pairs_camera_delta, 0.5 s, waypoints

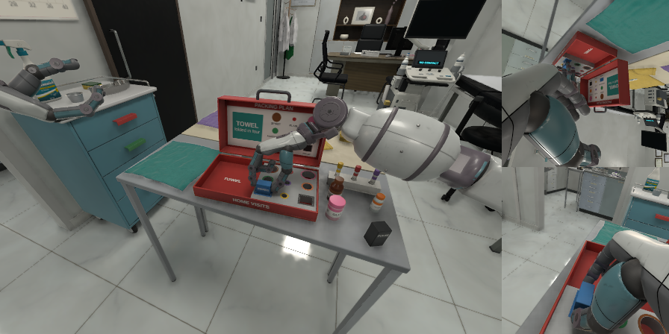R 40 47 569, -24 93 28, -95 -28 14, 24, tips 21 27 153, 23 88 155, 9 54 84. L -379 -196 446, 66 -63 40, -58 -77 -25, 52, tips 21 -22 153, 30 -94 155, 6 -94 154. Base. Head -6 36. Camera 441, 0 -81 -59

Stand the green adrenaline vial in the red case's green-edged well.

R: position x=+47 y=-179 z=-48 rotation rx=-0.4 ry=+0.1 rz=+1.0 grip=+5 thumb thumb_x=+0 thumb_y=-3 thumb_z=+0 index index_x=-1 index_y=+5 index_z=+0 middle middle_x=+0 middle_y=+0 middle_z=+9 | L: position x=+0 y=+0 z=+0 grip=-1 thumb thumb_x=+0 thumb_y=+0 thumb_z=+0 index index_x=+0 index_y=+0 index_z=+0 middle middle_x=+0 middle_y=+0 middle_z=+0 | base forward=+0 left=+0 turn_left=+0.0
